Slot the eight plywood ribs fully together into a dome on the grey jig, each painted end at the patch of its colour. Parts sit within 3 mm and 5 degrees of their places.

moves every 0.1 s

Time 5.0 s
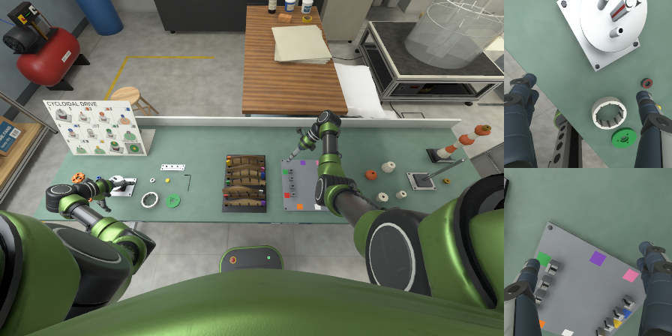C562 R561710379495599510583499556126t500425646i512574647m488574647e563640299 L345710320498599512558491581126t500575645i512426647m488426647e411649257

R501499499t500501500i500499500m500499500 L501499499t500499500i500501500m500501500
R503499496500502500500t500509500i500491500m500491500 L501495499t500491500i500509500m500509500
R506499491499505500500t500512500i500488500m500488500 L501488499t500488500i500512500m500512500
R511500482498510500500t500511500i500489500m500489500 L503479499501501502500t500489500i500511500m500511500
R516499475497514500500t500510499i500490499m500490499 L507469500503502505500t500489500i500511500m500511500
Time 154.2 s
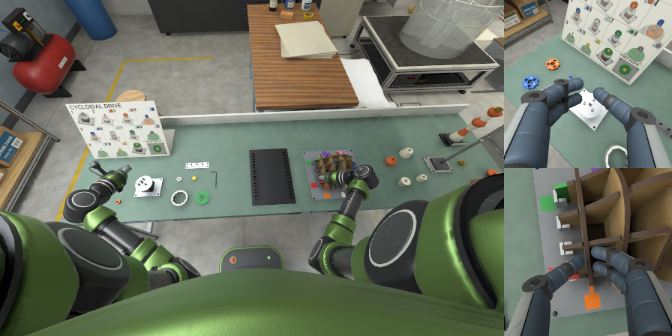C562 R593715347508590544600491501010t500486645i512513646m488513646e557656252 L366668330452564560578500562012t500515645i512486646m488486646e446657238

hold
hold
R500499499m500501500
R500494499
R499487500
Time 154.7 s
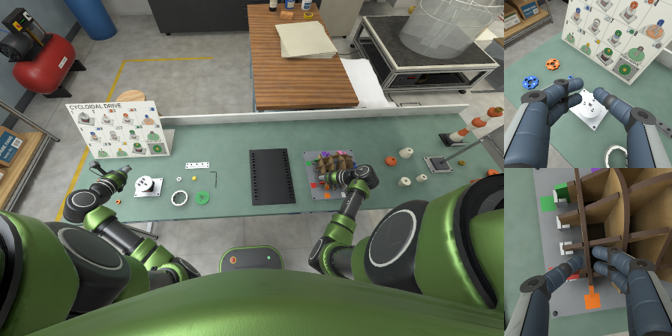C562 R593715347508590544600491501013t500485645i512514646m488515646e557656252 L366668330452564560578500562012t500515645i512486646m488486646e446656238

R498478503
R496472509
R493471521
R490475530
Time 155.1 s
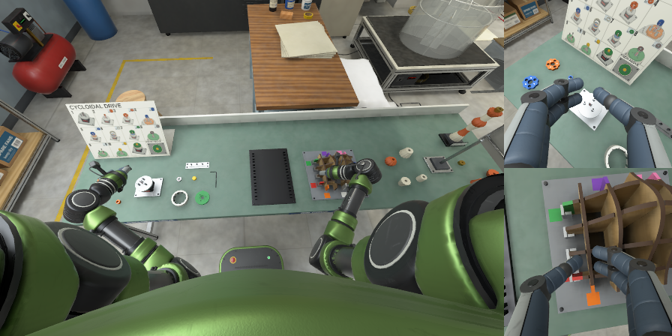C562 R592708350508590544600491501013t500485645i512514646m488515646e557656254 L366668330452564560578500562012t500515645i512486646m488486646e446657238

R490489532
R491504528
R494515518
R497518509
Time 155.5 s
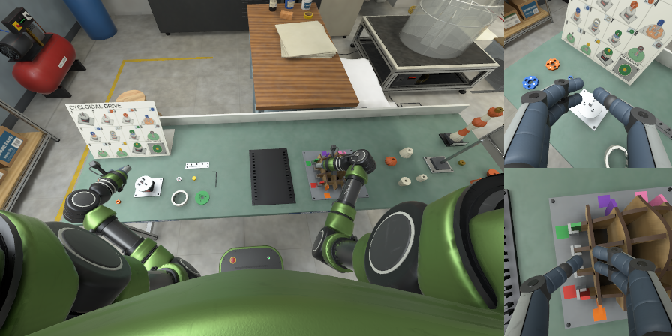C562 R589708359508590544600491501013t500485645i512514646m488515646e560655259 L366668330452564560578500562012t500515645i512486646m488486646e446656237

R499516503
R499512500
R499508499
hold
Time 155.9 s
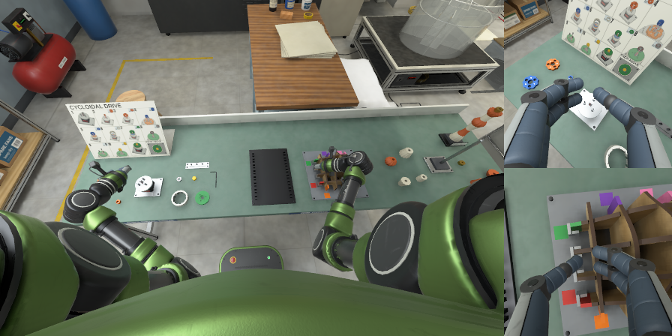C562 R589711360508589544600491501012t500485645i512514646m488514646e560655260 L366668330452564560578500562012t500515645i512486646m488486646e446657238

R500504499
hold
Rm500501501
Rm500501502
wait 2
R499496499m500502502
R501489499t500495500i500505500m500507502
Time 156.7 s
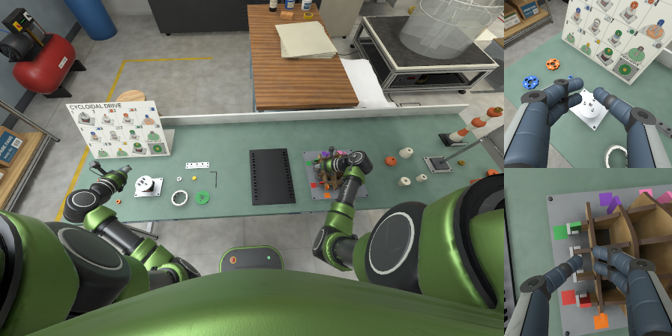C562 R589711360508589544600490501012t500485645i512514646m488514646e560655261 L366668330452564560578500562012t500515645i512486646m488486646e446657238

R506477500t500486501i500514501m500518502
R514465500t500485500i500516500m500517500
R528457500i500512500m500511499
R543454500m500504499
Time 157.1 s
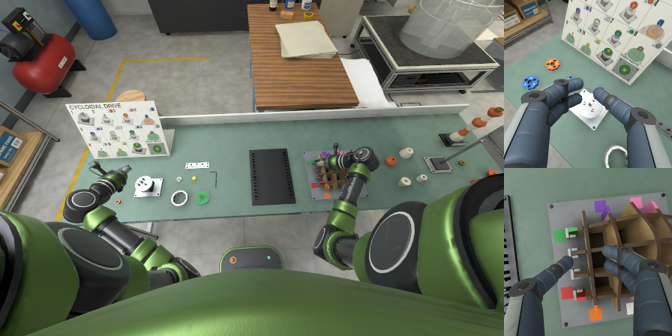C562 R592703360508590544600491501041t500471645i512528646m488530647e562655261 L366668330452564560578500562012t500515645i512486646m488486646e446656237

R559456502t500498500m500500499
R569462503
R570469503
R565474503
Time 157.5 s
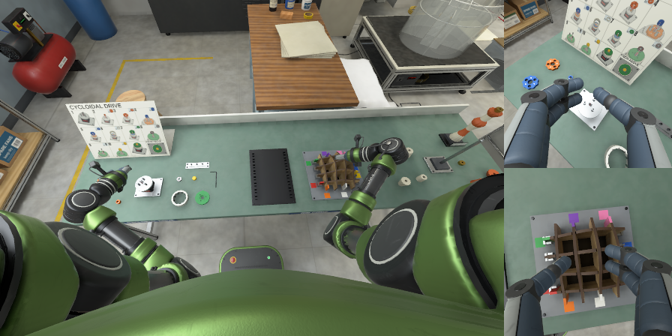C562 R611691362507589544600491501044t500469645i512530646m488530646e571652270 L366668330452564560578500562012t500515645i512486646m488486646e446656238

R552479501
R538484500
R522490499
R511494499
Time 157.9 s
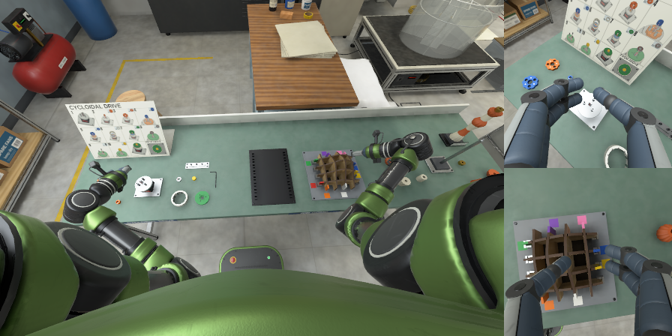C562 R625685362507589544600491501044t500469645i512530646m488530646e580648275 L366668330452564560578500562012t500515645i512486646m488486646e445656237

hold
hold
hold
hold
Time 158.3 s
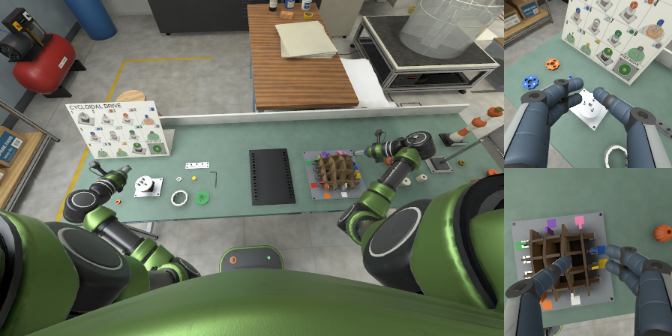C562 R626685362508590544600491501044t500469645i512530646m488530646e581647276 L366668330452564560578500562012t500515645i512486646m488486646e446656238

hold
hold
hold
hold
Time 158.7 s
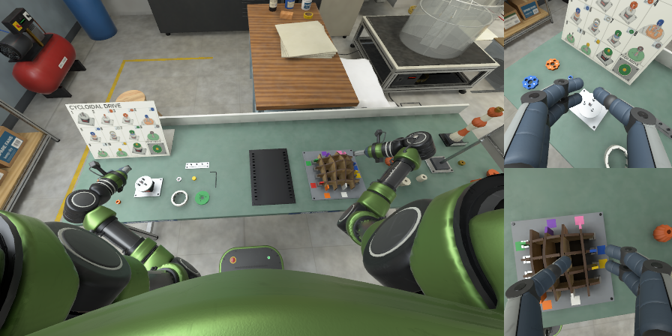C562 R626685362508590544600491501044t500469645i512530646m488530646e581647276 L366668330452564560578500562012t500515645i512486646m488486646e446656238

hold
hold
hold
hold
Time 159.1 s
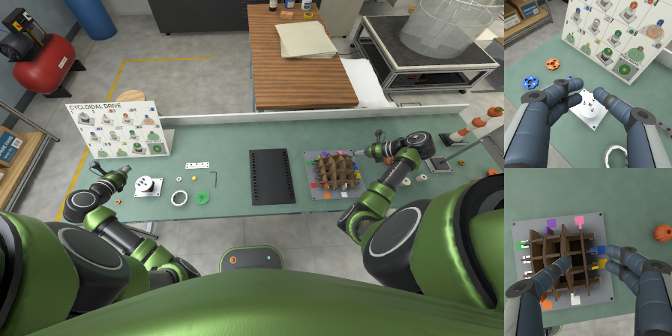C562 R626685362508590544600491501044t500469645i512530646m488530646e581647276 L366668330452564560578500562012t500515645i512486646m488486646e446656238

done
